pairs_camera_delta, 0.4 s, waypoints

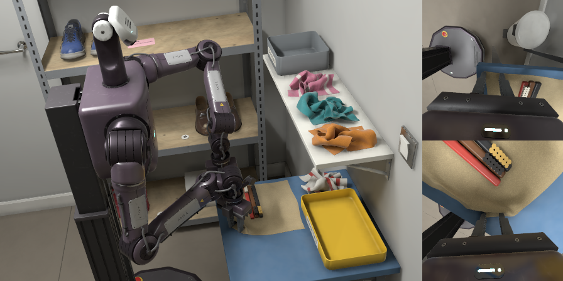R 84 289 1666, 10 82 57, 76 31 -57, 28. L 47 174 1839, 9 81 57, 99 -13 3, 29. Base. Camera 1207, -9 -82 -57

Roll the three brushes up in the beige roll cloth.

R: position x=+1 y=+5 z=+2 | L: position x=+1 y=+3 z=+3 rotation rx=-0.5 ry=+0.5 rz=+0.3 grip=-3 | base forward=+0 left=+0 turn_left=+0.0
